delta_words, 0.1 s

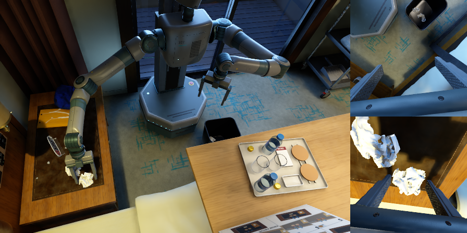R -372 1247 399, 12 90 -43, 96 0 27, 86. L 293 994 800, -3 100 -8, 92 0 -39, 128. Base. Camera 1769, 7 83 55, 100 -9 0

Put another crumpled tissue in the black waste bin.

R left 1 tipaway 0 close 40 L right 0 B500500500
